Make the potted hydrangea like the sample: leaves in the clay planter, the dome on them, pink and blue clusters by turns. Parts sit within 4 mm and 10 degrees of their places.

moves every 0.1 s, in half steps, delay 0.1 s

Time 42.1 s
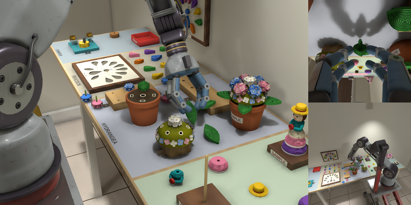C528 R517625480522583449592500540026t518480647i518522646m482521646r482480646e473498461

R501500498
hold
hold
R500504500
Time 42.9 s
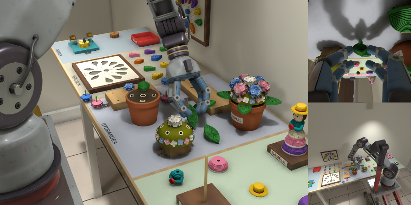C528 R517628479521584450592500538026t518480647i518522647m482521646r482480646e474500462

R496520507529500513500
R496520507533500515500
R499518506532500513500
R500514504524500510500t500502499
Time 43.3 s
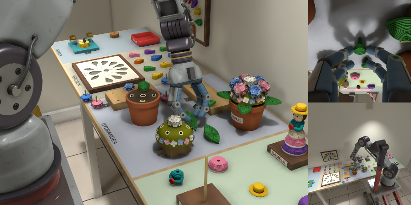C528 R516632481513594468592500539025t518481647i518521647m482521646r482480646e477496458

R501510503515500507500
R499506502508500502500
hold
hold
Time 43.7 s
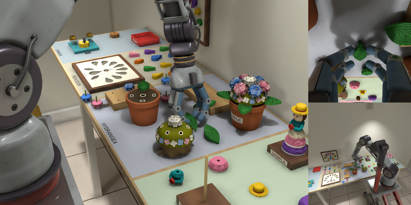C528 R516634482510597478592500538023t518482646i518521647m482521646r482480646e479495454

R500500500
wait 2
Rt500499500i500501500
Rm500501500r500499500
Rt500498500i500502500m500502500r500498500
hold
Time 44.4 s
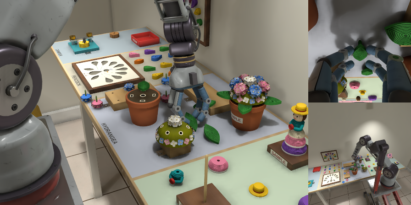C528 R516634482510597478592500538025t518481646i518522647m482521646r482479646e479494454

Rt500497500i500503500m500504500r500496500
Rt500492500i500506500m500507500r500493500
Rt500491500i500507500m500508500r500492500
Rr500495500
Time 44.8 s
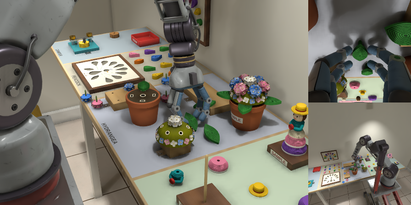C528 R516634482510597478592500538034t518476646i518526647m482526646r482474646e479495454

Rt500496500m500502500r500497500
hold
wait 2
R503492495503502502500
R507488488508504502500
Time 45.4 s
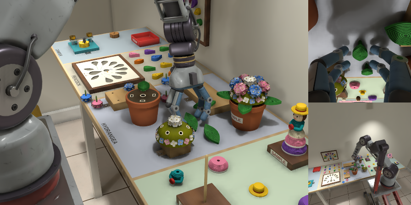C528 R516634482510597478592500538044t518470646i518530647m482530646r482470646e479495454

R509494485508504502500
R507504488508504502500
R503512490
R502512497
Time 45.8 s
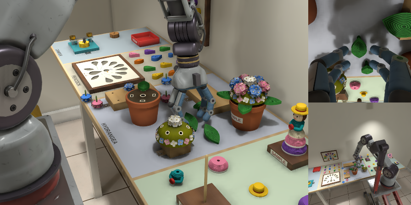C528 R518633479507598483593500536044t518470646i518530647m482530646r482470646e481492451

R500508500
R500502500
hold
hold
Rt500503500i500496500m500497500r500503500
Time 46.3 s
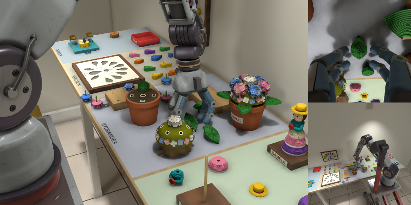C528 R518635479507598483594499535044t518470646i518530647m482530646r482470646e482493451

Rt500504500i500495500m500496500r500505500
Rt500504500i500495500m500496500
Rt500504500i500495500m500496500r500505500
Rt500504500i500496500m500496500r500505500
Rt500501500i500498500m500499500r500501500
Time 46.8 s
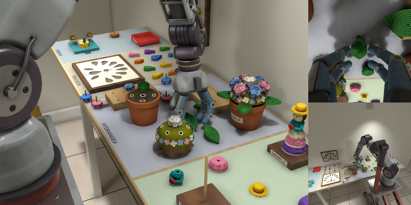C528 R518635479507598483594499535035t518474646i518525647m482526646r482475646e482493451

Rt500503499i500494498m500496499r500504499
hold
R500498500t500504499i500494498m500496499r500504499
R500494500i500495499
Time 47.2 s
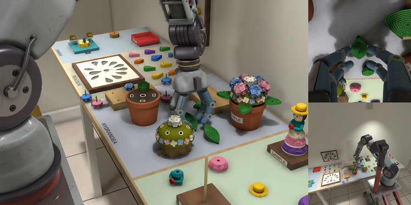C528 R518635479507598483594499535031t518476646i518523646m482522646r482479646e482493451

R499482502500496500500
R499466502501490498500
R492448505500474496500
R483432508499452490500
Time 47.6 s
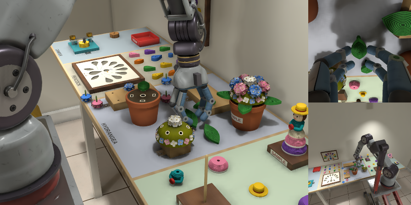C528 R518631479508598484592499539030t518476646i518522646m482520645r482481645e480490449

R477426514498436485500
R471428517494428480500
R464436525490424478500
R456444530486424477500
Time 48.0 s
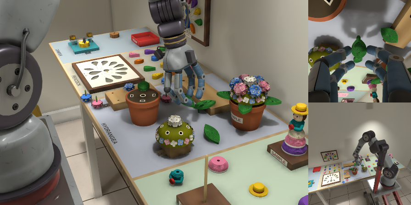C528 R514616482525596489566491574029t518477646i518522646m482520645r482481645e468478445

R449462534481430477500
R441482539481436477500
R448500536485452482500
R463510526488470488500
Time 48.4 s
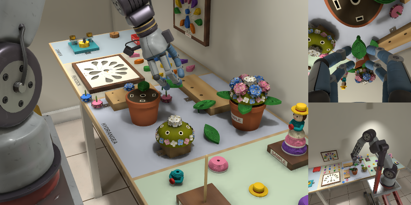C528 R503607490545589497517495598028t518477646i518521646m482520645r482481645e454472445

R479512515494486494500
hold
hold
R500500500500500500500
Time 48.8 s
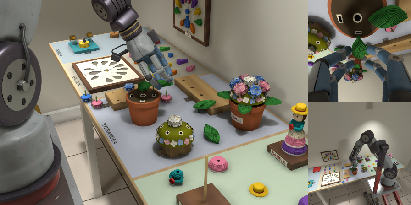C528 R498609494551586499503499600028t518477646i518521646m482520645r482481645e450474448

R500500500
Rt500504499m500499500r500501500
R498502499
R497504498503500499500
R494508499503498499500
R496508500i500495499m500499500r500501500
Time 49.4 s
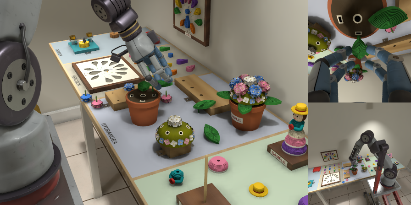C528 R497609494551586499503499600027t518478646i518521646m482519645r482482645e450474449

R500510500
R507514500
R509514501
hold
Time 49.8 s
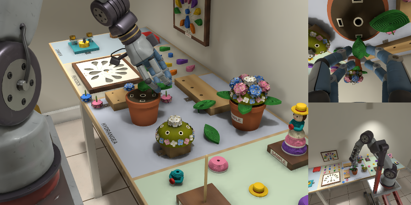C528 R497611494551586500502498600026t518478646i518521646m482518645r482482645e450475450

hold
R501500498
hold
R500500500
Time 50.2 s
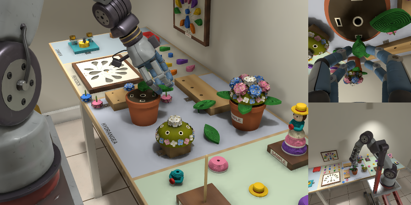C528 R498612494551586500502498600026t518478646i518520646m482518645r482483645e451475450

R500498500500500496500
R500494500501500491500
R497492501500500488500
R497494501499500486500
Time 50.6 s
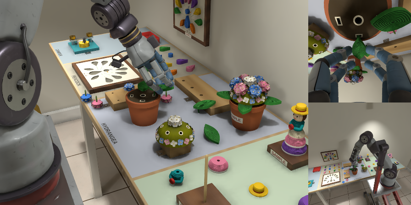C528 R498612493554584501502498600026t518478646i518520646m482518645r482483645e450475451

R500500500499500490500
R500504500500500496500
R500506500
R500508500
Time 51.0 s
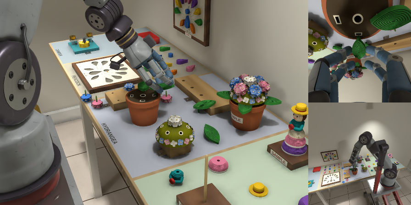C528 R498611494559581501502498600026t518478646i518520646m482518645r482483645e448476452

R500508500
hold
hold
hold
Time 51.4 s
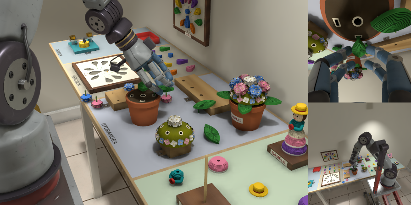C528 R498613494559580501502498600026t518478646i518520646m482518645r482483645e448477453

R500506500
R500514500
R500518500
R500516500
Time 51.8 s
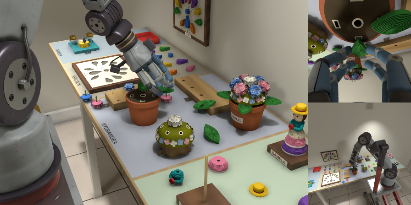C528 R498614494559580501502498600026t518478646i518520646m482518645r482483645e449478454

hold
hold
R500500500
hold
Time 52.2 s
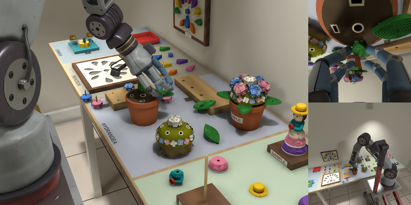C528 R498616494559580501502498600026t518478646i518520646m482518645r482483645e449480456

hold
hold
hold
hold
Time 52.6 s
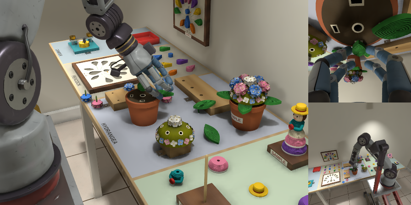C528 R498616494559580501502498600026t518478646i518520646m482518645r482483645e449480456

hold
hold
hold
hold
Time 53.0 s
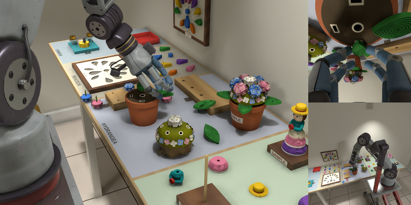C528 R498616494559581501502498600025t518478646i518520646m482518645r482483645e449480456

Ri500497500m500499500r500501500
Rt500501500i500499500
Rt500499500i500500499m500501500r500499500
Ri500500499
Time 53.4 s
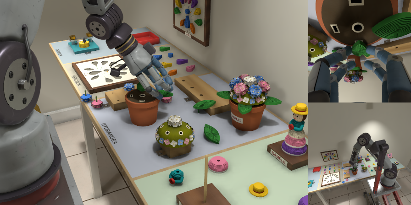C528 R498616494559581501502498600027t519478646i518521647m482518645r482483645e449480456

Rm500502500r500498500
Rt500499500i500501500m500502500r500498500
Rt500498500i500501500m500503500r500497500
Rt500495500i500506500m500507501r500493501
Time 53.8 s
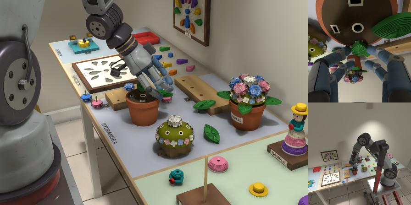C528 R498616494559580501502498600031t519476646i518523646m482519645r482481645e449480456

Rt500495500i500506500m500507501r500492501
Rm500506501r500493501
Rt500499500
Rm500503500r500497500
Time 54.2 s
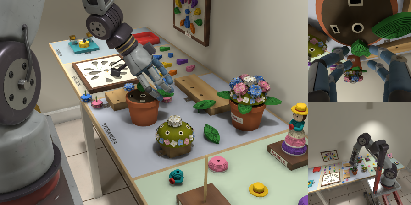C528 R498616494559580501502498600041t519471646i518528646m482526646r482474646e449480456

hold
R498494499m500501500
R496486500
R491474499
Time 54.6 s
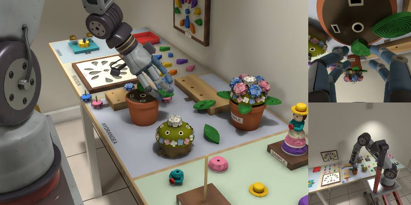C528 R498615494559580501502498600042t519471646i518529646m482529646r482471646e449479455

R488464500
R488466500
R493478500
R497488501
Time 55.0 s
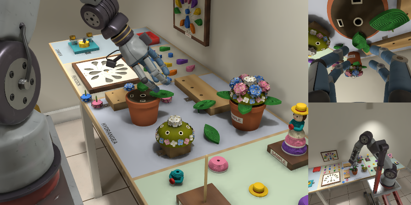C528 R496609494559580501502498600042t519471646i518529646m482528646r482471646e446475451

hold
hold
R512500491502506504500m500501500r500499500
R528500477507516507500
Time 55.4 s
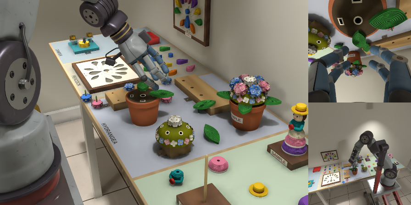C528 R495608493559581500503498600042t519471646i518529646m482529646r482471646e446474450

R549500457517534515500
R566504446523550523500
R574510440524566529500
R573518442523574531500
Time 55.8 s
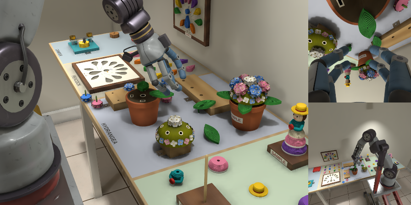C528 R507609483547588496533487594042t519471646i518529646m482529646r482471646e454472444

R569526444520578529500
R567534447517580527500
R563546450509576524500
R557554453504568521500
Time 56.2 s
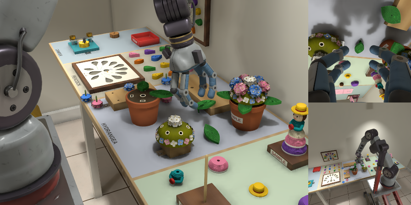C528 R522615471522597488581488557042t519471646i518529646m482529646r482471646e471475439

R540548466501548514500
R525532478500526507500
R512516491501512503500
R504506498500504500500
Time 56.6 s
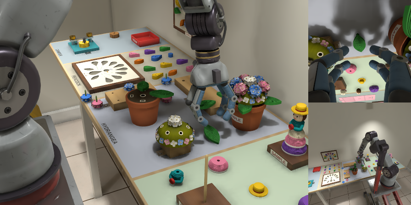C528 R529624464509598485595496529042t519471646i518529646m482529646r482471646e484484438

hold
hold
R498508503494492499500t500501500i500499500m500499500r500501500
R498520508485482498500t500502500i500496500m500497500r500504500
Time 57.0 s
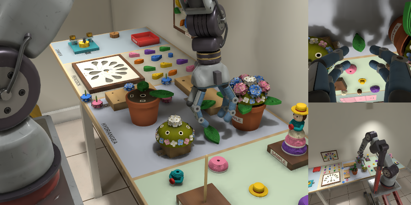C528 R529624464509598484596496529042t519471646i518529646m482529646r482471646e485484438

R500534507480476497500t500503499i500495499m500495499r500505499
R501542503480476497500t500500501i500499500m500500501r500501500
R501536498488486497500t500499501i500502501
R501522498t500499501m500502501r500498501
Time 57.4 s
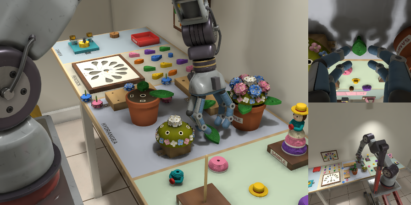C528 R529632465514595473590500545037t519472646i518526646m482527646r482474646e486491445

R501510498
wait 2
Rt500503500i500497500m500498500r500502500
Rt500506500i500494500m500494500r500505500
Rr500505500
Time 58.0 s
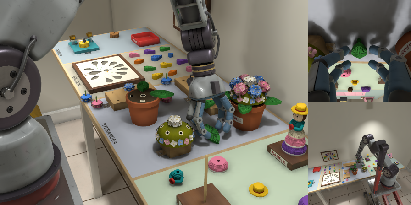C528 R530634465515595472589499545039t519472647i518528647m482528647r482472647e487493447

Rt500502500i500498500m500498500r500502500
Rt500505498i500493498m500494498r500506498
hold
R500498500r500505499
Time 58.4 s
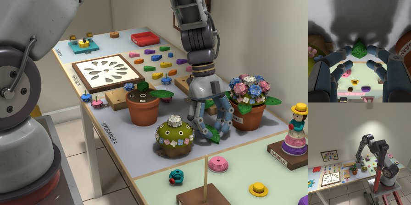C528 R529634465515595472589499545029t519477647i518523647m482523647r482477646e487493447

R500494500t500503500
R500488500
R496472500499500502500
R489452495497504501500t500504499i500495499m500499500r500501500
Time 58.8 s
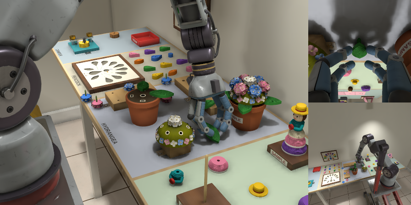C528 R530633465515595472589499545026t519479647i518521646m482518645r482482645e486492446

R472430485496508500500i500496499
R455414477493512500500t500503499m500500501r500499500
R439408472488514500500t500502500i500497500m500501501
R431412472486516501500i500498500m500502501r500498501
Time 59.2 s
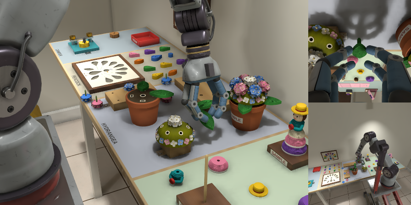C528 R524618462513594469592501540025t519479646i518521646m482518645r482482645e479482441

R421418475487520499500t500501500r500498501
R414424480485522498500
R406432489484522500500m500501500
R401442501482522498500i500499499m500501500
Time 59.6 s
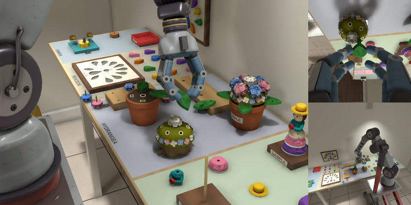C528 R507600456509591459596503527026t519479647i518521647m482519646r482480646e465470435

R398464522483520497500r500499500
R400488545483520497500i500499500
R424522566483520497500
R456550583486518496500
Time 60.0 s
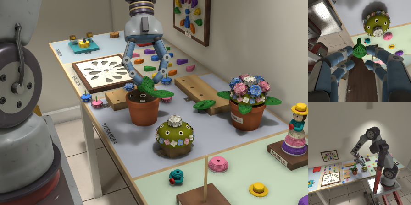C528 R485592460504585447599502512026t519479647i518521646m482520646r482479646e454467438

R487566586488514497500
R510568576489510498500
R517554553494508499500
R515532530
